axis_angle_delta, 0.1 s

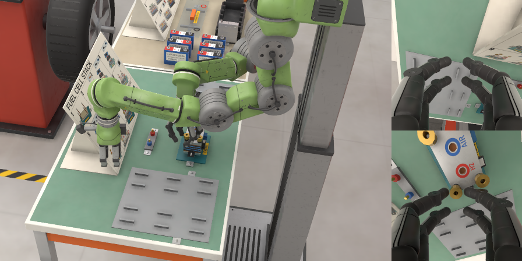R 299 118 93, 0 0 -100, -92 40 0, 23, tips 18 -19 147, 18 19 147, -18 18 146, -18 -19 146. L 491 289 128, 0 0 -100, 21 -98 0, 17, tips 18 17 147, 18 -16 147, -18 -16 147, -18 16 147. Base. Camera 117 1385 1296, 8 -73 -67, -99 -16 5

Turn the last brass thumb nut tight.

right position: -0.9 0.1 -0.1; rotation: 0.00 0.00 1.00 29.0; gripper: 2.3; thumb: 0.0 0.0 0.0; index: 0.0 0.0 0.0; middle: 0.0 0.1 0.1; ring: 0.0 0.0 0.0
left position: 0.0 0.0 0.0; gripper: 1.7; thumb: 0.0 0.0 0.0; index: 0.0 0.0 0.0; middle: 0.0 0.0 0.0; ring: 0.0 0.0 0.0
base: 0.0 0.0 0.0
